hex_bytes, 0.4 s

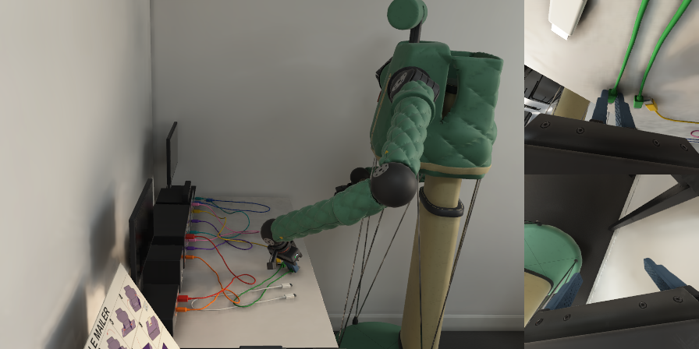R 405 894 2238, -31 93 19, -61 -35 72, 110. L 147 872 1647, 38 83 41, -74 0 68, 14. Base. Camera 889, 1 31 95, 100 -4 0

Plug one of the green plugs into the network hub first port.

8008008008008008000006CA80F5B57897FA74EFFF800800800
